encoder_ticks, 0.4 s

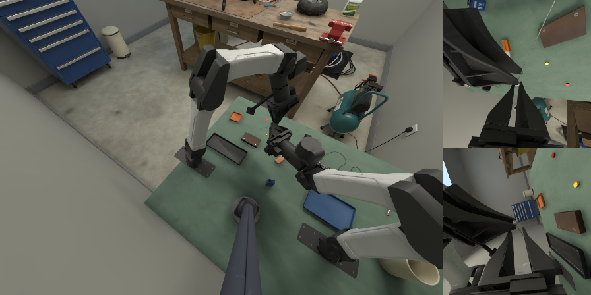R joints 56 6 148 -56 79 -88, 326 72 139, 39 91 -13, -11 -10 -99, 22. L joints 27 17 83 67 63 -8, 346 72 146, -2 -50 -87, 61 68 -40, 9. Camera -105 37 628, 41 28 -87, 56 -83 0
2681,2118,3727,1410,2943,1048,22,2358,2237,2987,2811,2766,1962,9

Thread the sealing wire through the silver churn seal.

2716,2118,3727,1410,2941,1048,22,2358,2237,2987,2811,2767,2012,4
